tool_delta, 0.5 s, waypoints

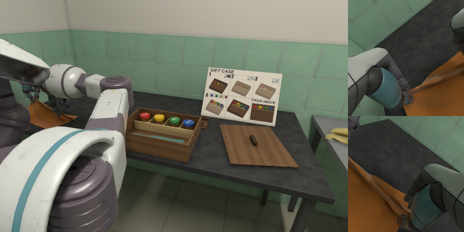R -596 490 1056, 0 100 1, 29 -1 96, 19, tips 21 31 153, 23 86 155, 9 54 92. L -773 447 1125, 0 100 0, -41 0 -91, 0, tips 22 -43 154, 25 -63 154, 9 -56 78. Base. Camera 1334, 1 43 90, 100 -3 0

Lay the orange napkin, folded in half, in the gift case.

R510498495500500500501t500500500i500501501m500500499 L499500485t501488497i502511496m500500500 B500500500
